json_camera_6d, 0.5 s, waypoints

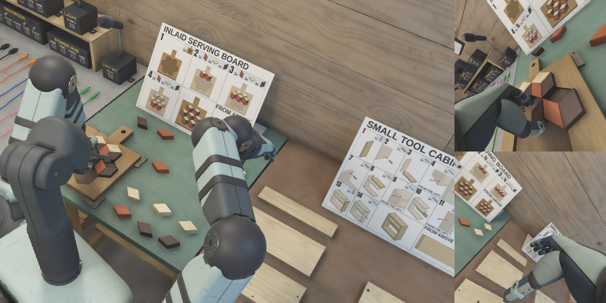R 52 30 1087, -10 68 73, 67 -49 55, 81, tips 13 -10 103, 18 89 104, 3 90 105, -11 90 102. L -402 24 1426, -11 66 74, -2 75 -66, 24, tips 13 -14 105, 13 -64 105, 6 -36 62, -9 -34 55. Base. Camera 1145, 10 -67 -73
{"right": {"position": [0.052, 0.030, 1.087], "rotation": [-0.734, -0.548, 0.401, 0.671, -0.494, 0.553], "gripper": 0.081, "thumb": [0.013, -0.010, 0.103], "index": [0.018, 0.089, 0.104], "middle": [0.003, 0.090, 0.105], "ring": [-0.011, 0.090, 0.102]}, "left": {"position": [-0.402, 0.024, 1.426], "rotation": [0.994, 0.084, 0.066, -0.019, 0.747, -0.665], "gripper": 0.024, "thumb": [0.013, -0.014, 0.105], "index": [0.013, -0.064, 0.105], "middle": [0.006, -0.036, 0.062], "ring": [-0.009, -0.034, 0.055]}, "base": [0.000, 0.000, 0.000]}

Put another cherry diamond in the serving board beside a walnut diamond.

{"right": {"position": [0.053, 0.031, 1.086], "rotation": [-0.734, -0.549, 0.400, 0.671, -0.495, 0.552], "gripper": 0.081, "thumb": [0.013, -0.010, 0.103], "index": [0.018, 0.089, 0.104], "middle": [0.003, 0.090, 0.105], "ring": [-0.011, 0.090, 0.102]}, "left": {"position": [-0.309, 0.011, 1.419], "rotation": [0.994, 0.085, 0.067, -0.018, 0.743, -0.669], "gripper": 0.024, "thumb": [0.013, -0.014, 0.105], "index": [0.013, -0.064, 0.105], "middle": [0.006, -0.036, 0.063], "ring": [-0.009, -0.034, 0.054]}, "base": [0.000, 0.000, 0.000]}
